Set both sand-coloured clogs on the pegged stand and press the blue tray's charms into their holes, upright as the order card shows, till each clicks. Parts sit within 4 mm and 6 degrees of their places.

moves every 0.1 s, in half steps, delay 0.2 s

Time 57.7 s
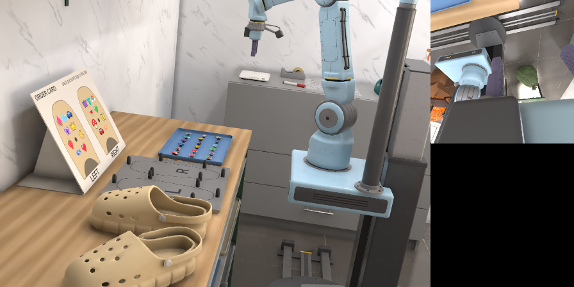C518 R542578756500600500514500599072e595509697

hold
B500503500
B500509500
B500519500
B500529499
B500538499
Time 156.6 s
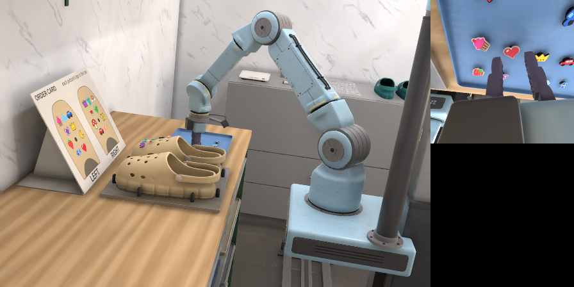C518 R498651677500600500469500595028e545539647

R501504503500500500472
hold
hold
hold
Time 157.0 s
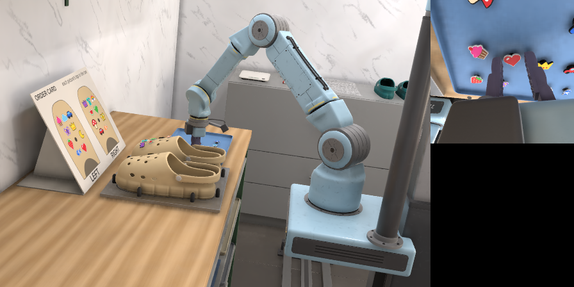C518 R498654677500600500469500595028e543541648

hold
hold
R500498500
R500484500
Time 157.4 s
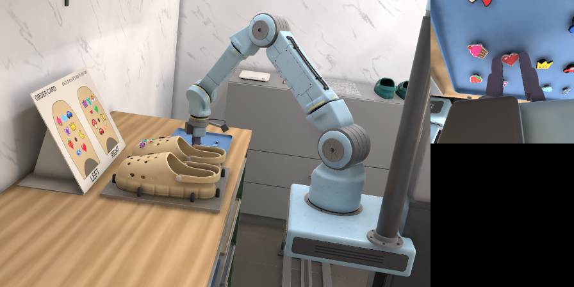C518 R498653678500600500469500595021e544541648

R499466497
R495442485500502500500
R489424468499506497500
R480416441498510492500
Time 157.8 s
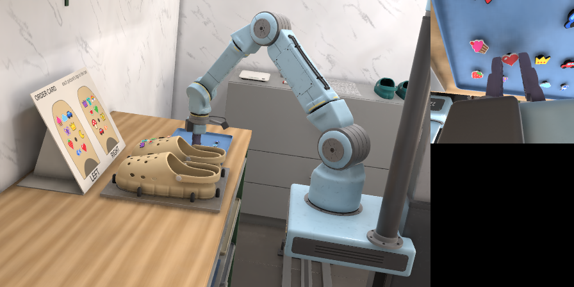C518 R498650677500600500469500595021e545539647

R471420417498514487500
R466430399499518486500
R465438392499520486500
R464448391497520486500
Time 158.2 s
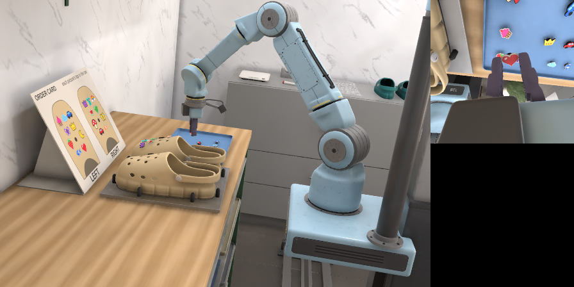C518 R494633666505600499476502597021e547531635

R462458385497518486500
R460468382498518485500
R459478379498518485500
R459490379498518487500
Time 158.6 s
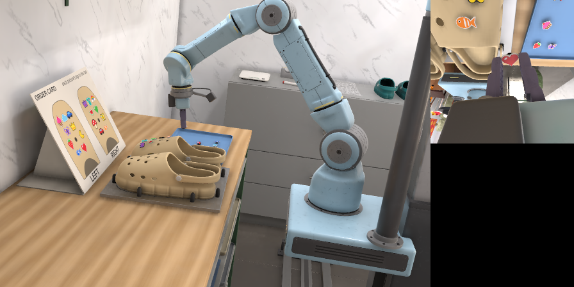C518 R486621642515599497490505599021e544527622

R462500383498518487500
R463506388498516487500
R466510402497514489500
R475512422499510495500
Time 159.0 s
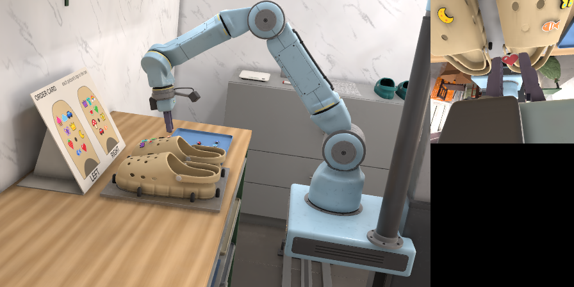C518 R477618616525597493505506600021e536531611

R483512440499504497500
R489512460498502499500
R495512478
hold
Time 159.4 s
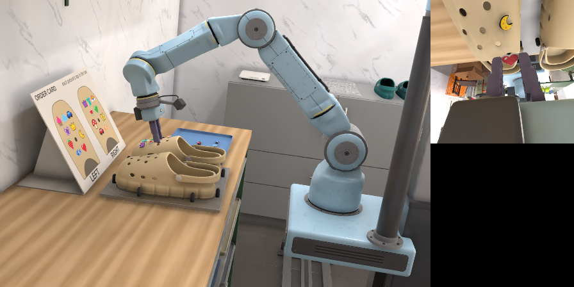C518 R472620600529595491512506599021e530536603

R499502497
R500500500
hold
R502502501
R504514500503500499500
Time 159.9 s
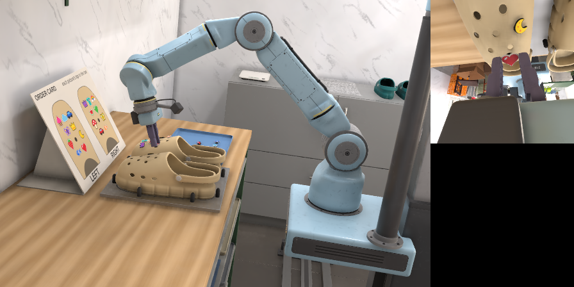C518 R470622595530595490513506599021e529537602

R510526499504500498500
R510528499504500498500
R508524498
R507522497
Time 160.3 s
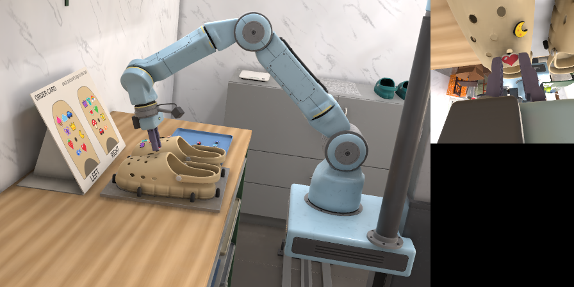C518 R472625595530595491513505599021e528537602

R505520499
hold
hold
R501504498
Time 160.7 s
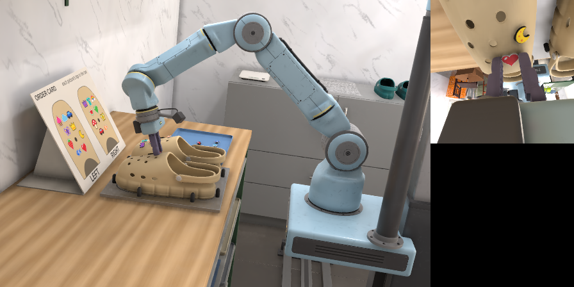C518 R473628595530595493513504599021e528538601

R497494501
R497490501
hold
hold
hold
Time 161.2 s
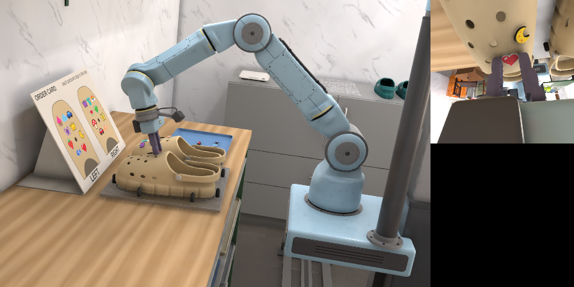C518 R472627595531595492513504599021e528538601

R501502498
R501504498
R501504498
R500502500500500500510
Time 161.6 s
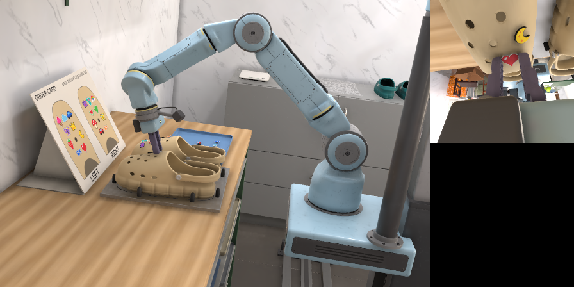C518 R472627595531595492513504599021e528538601

R500500500500500500504
hold
hold
R500498500
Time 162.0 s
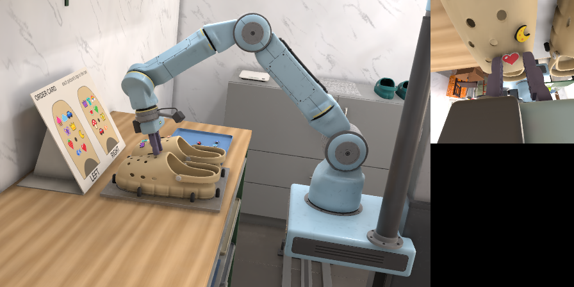C518 R472628595530595492513504599025e528538601

R496486500
R493474503500500500493
R504474528
R517480560499498502500
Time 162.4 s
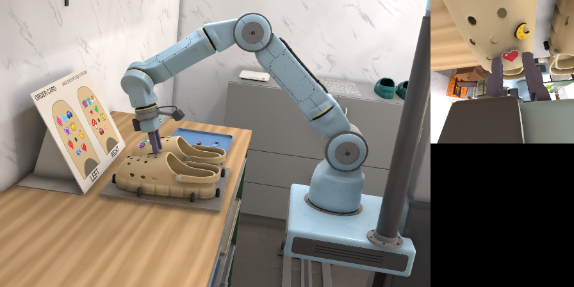C518 R472625595530595492513504599023e528538601

R530486589500496504500
R540492604501494505500
R543496610500490507500
R543498610501490510500
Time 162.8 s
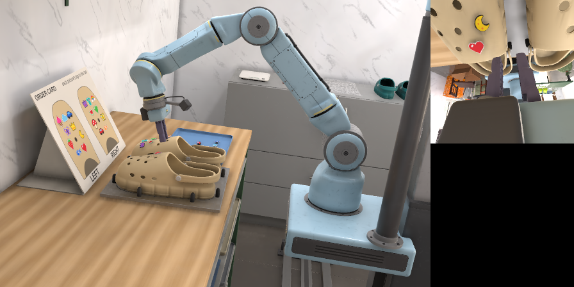C518 R476622609529596493511504599018e532534606

R544502612501490510500
R544504612501490510500
R543510610501490510500
R541514609501490510500
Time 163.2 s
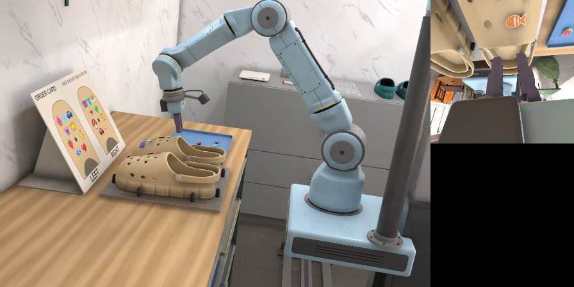C518 R486622633522597495503505600019e540529616

R540518607502490508500
R541524609504490509500
R544528609503490511500
R542532608501490510500
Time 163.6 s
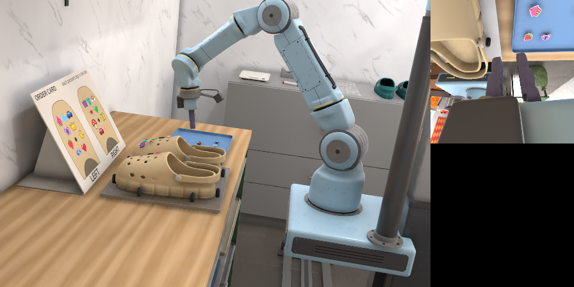C518 R495625657516599497495504600019e546527626

R540536607501490510500
R540540604501490510500
R539540601501490510500
R541544602501490510500
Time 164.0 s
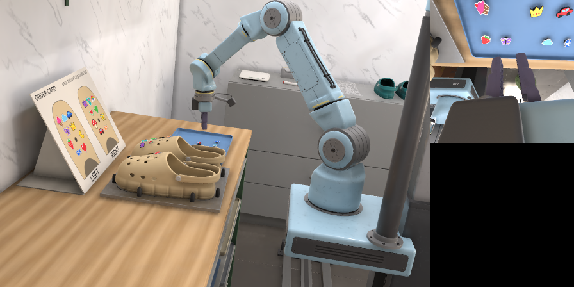C518 R504632680508600499487502599019e550530639

R540546599502492508500
R539546594503494507500
R528540573
R519532549501498503500
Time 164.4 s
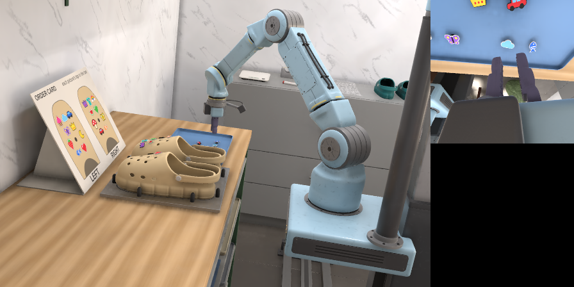C518 R513642702502600500480501598019e554537654

R509518524
hold
hold
hold
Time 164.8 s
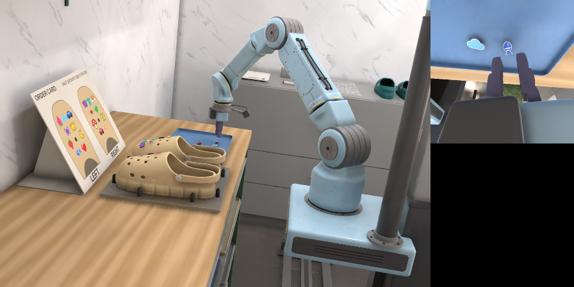C518 R517648711500600500479500598019e557544663

R500514500
R498526499
R497528501
R497522501
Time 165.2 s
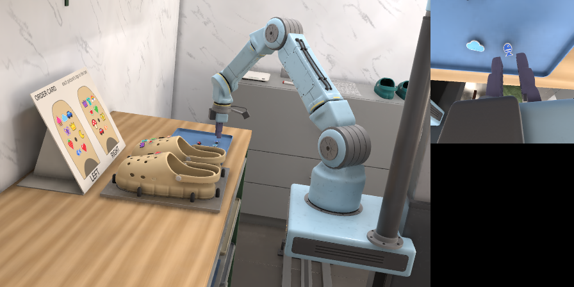C518 R517650711500600500479500598018e556544663

R499512502
R499504502500500500482
hold
hold
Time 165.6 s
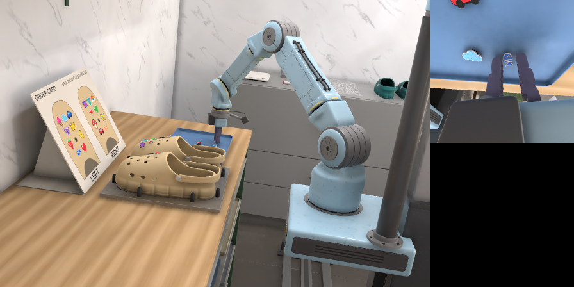C518 R516653711500600500479500598019e555547665

hold
hold
hold
hold
hold
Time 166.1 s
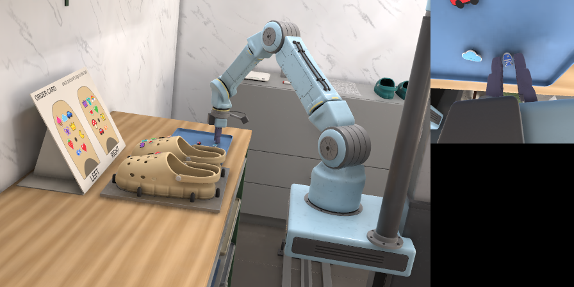C518 R516653711500600500479500598012e555547665

R500498500
R500484500
R498468496
R488458469498498499500
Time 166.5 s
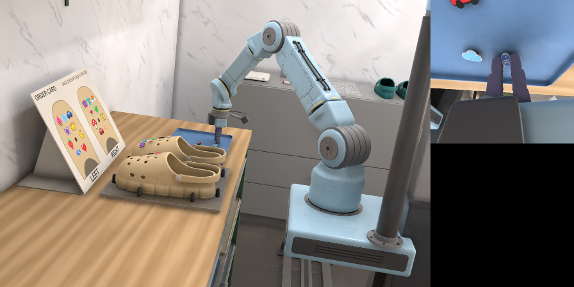C518 R516653711500600500479500598011e555547665

R476454439498492499500
R467450412498482496500
R466450399495474492500
R461452394495466490500
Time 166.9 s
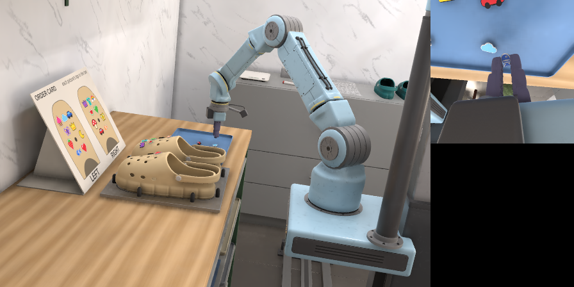C518 R513645704500600500477500597011e555541659

R460454393495464490500
R460456393496462491500
R460458389494460491500
R460462389494462491500
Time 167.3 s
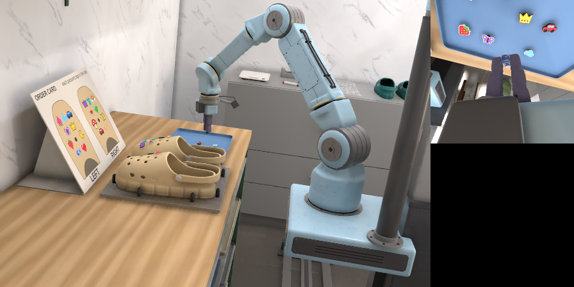C518 R505635682507600497455505589011e553532646

R461466392495462490500
R459470391495462490500
R457472387494462491500
R458478388494462491500
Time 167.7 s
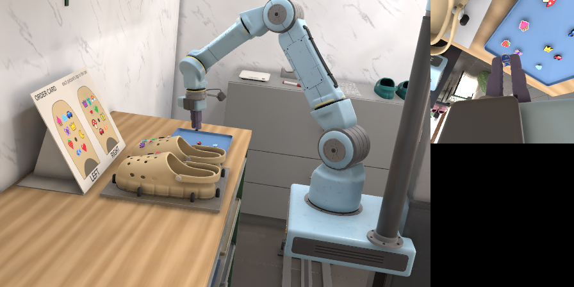C518 R497626658514599497432512572011e551528634

R458484388495462490500
R458488385495462490500
R456492384495462492500
R458496385495462492500
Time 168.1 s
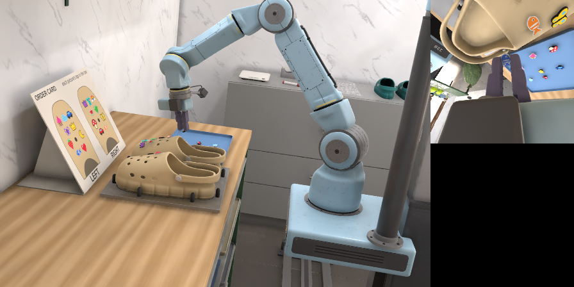C518 R487621634522597498415520549011e545528625

R460498389494464491500
R462500397495470492500
R466502409498478496500
R473506425498486496500
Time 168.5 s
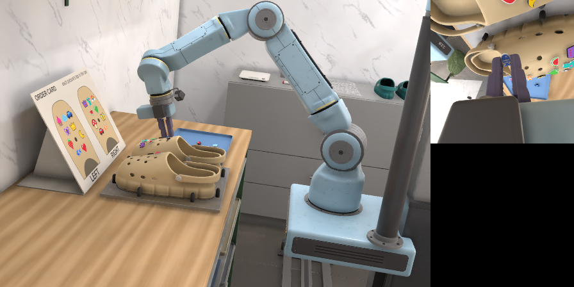C518 R478620609529596501406528522011e536533616

R481506444
R489508465500498500500
R496508479
R498504492
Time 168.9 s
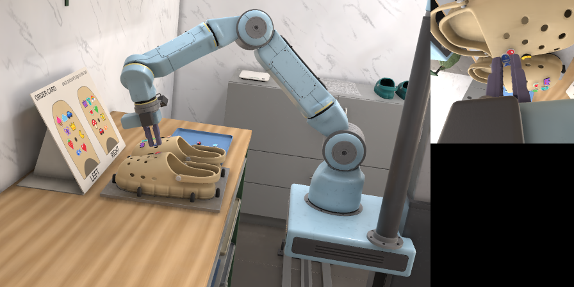C518 R472621593531595503405531511011e528538608

hold
R500500500
hold
R500502500
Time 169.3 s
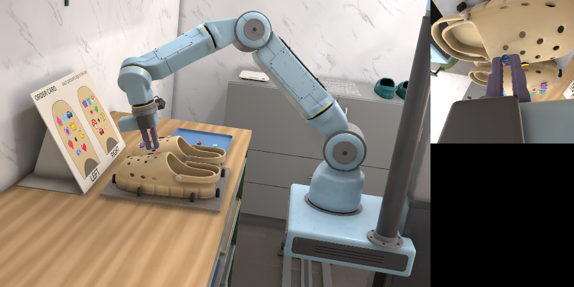C518 R471622590531595504405530510011e527539607

R503514502500502500500
R508528502500504500500
R509530501
R509524501
R507520500
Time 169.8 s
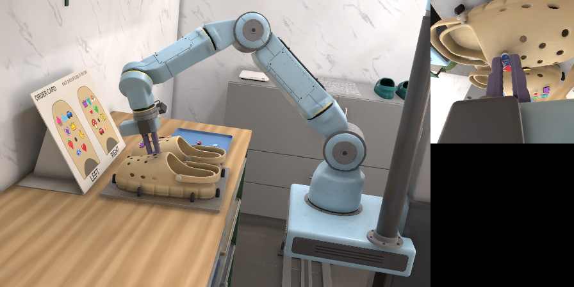C518 R472625590531595503405530512011e527539607

R506518501
R506520501
R504516500
R502506501
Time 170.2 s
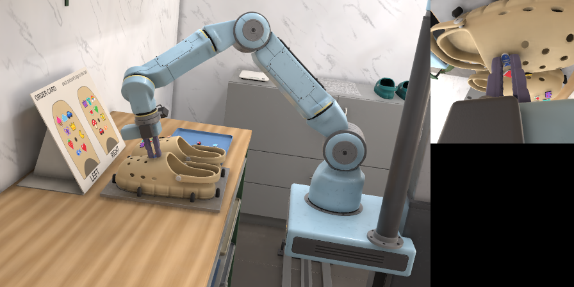C518 R473628590530595503405529512011e527539608

R498494499
R497492501
hold
hold
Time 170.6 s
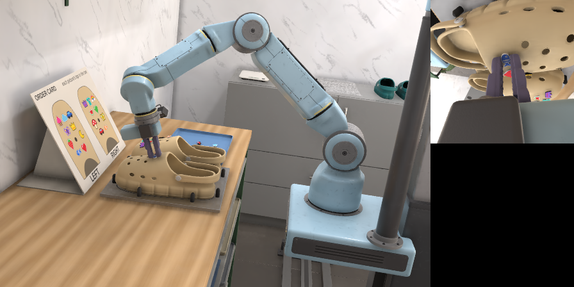C518 R473627590531595503405530512011e527540608

hold
R501500498
R504500498500498500500
R504500498
R503500499500500500510
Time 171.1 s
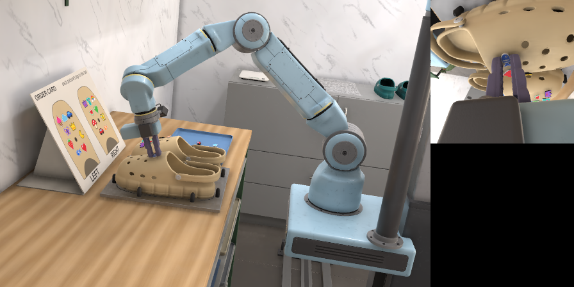C518 R473627590531595503405530512011e527540608

R500500500500500500505
R500498500
hold
R500498500
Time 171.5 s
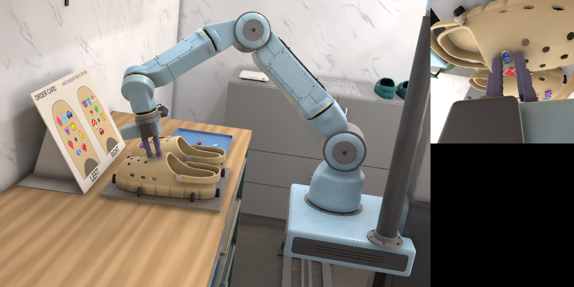C518 R473627590530595503405530511016e527539608

R498486499
R495474504500500500515
R501472533500502500500
R507478570499504502500
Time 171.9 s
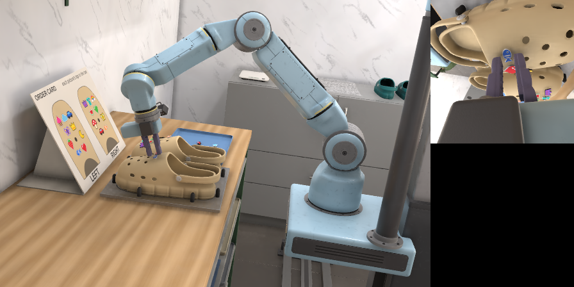C518 R473625590531595503405530511016e527539607

R512488599500508504500
R514494614502512508500
R516498623503514511500
R516502623502514513500
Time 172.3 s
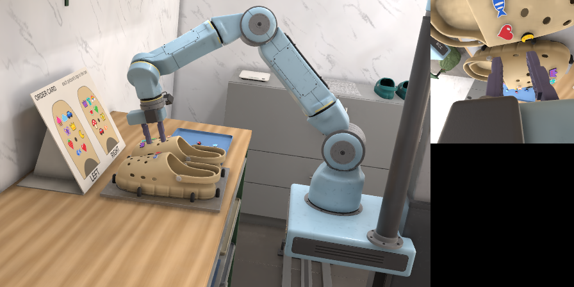C518 R475621606528596502405528515031e532535613

R516510623500514512500
R516518623500514512500
R516524620502516513500
R516530620502516513500
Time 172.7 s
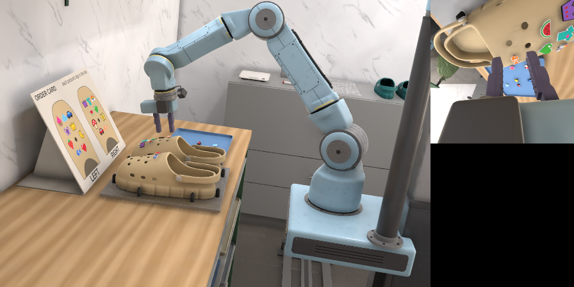C518 R478622633520598500405519526031e539532625

R516538620502516513500e514518565
R516544615503514511500e513524567
R514548614503514511500e511530563
R514552612502514513500
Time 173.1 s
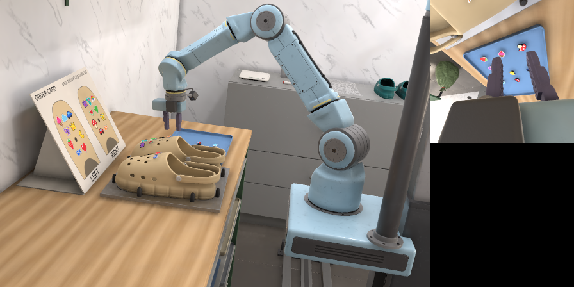C518 R482629659511599499408510537031e543535637

R515554610500514512500
R515554603501512510500
R511550582501508505500
R507538554
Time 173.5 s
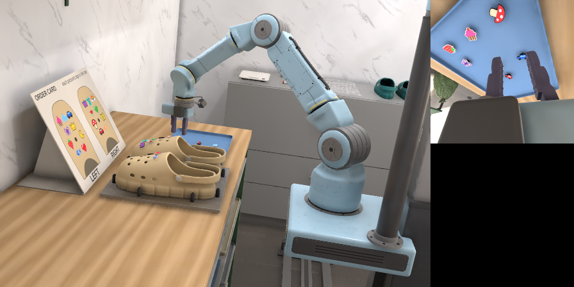C518 R485641683502600499412502547031e545542651

R502520527
R502506508
hold
hold
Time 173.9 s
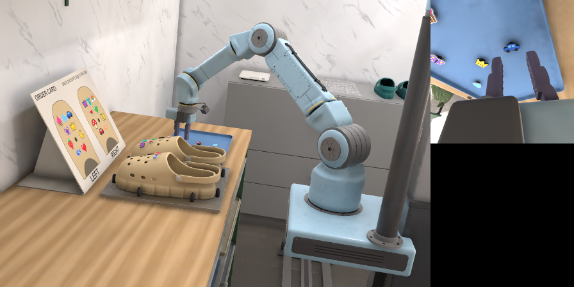C518 R487647693501600499413501549031e545550659

R498514499
R499528497501500503500
R498532499
R500522500500500500500
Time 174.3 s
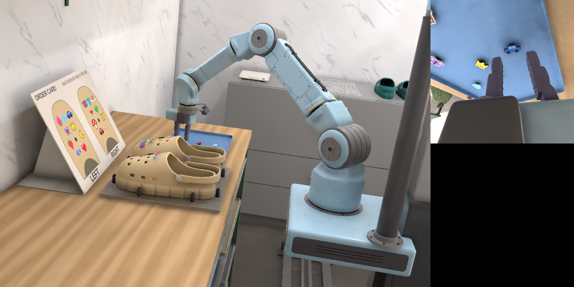C518 R487649693500600500413501549031e545550660

R499512502
R497504501500500500469
hold
hold
